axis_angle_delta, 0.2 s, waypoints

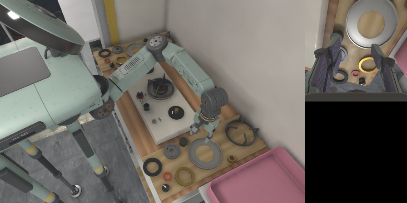R 530 -342 955, -1 1 -100, 17 -99 -1, 55. Base. Camera 112 -599 1763, 34 51 -79, 83 -56 -1

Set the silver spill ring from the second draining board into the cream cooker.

position: 1.8 -4.3 -3.2; rotation: -0.18 -0.26 0.95 3.2; gripper: 2.4
base: 0.0 0.0 0.0
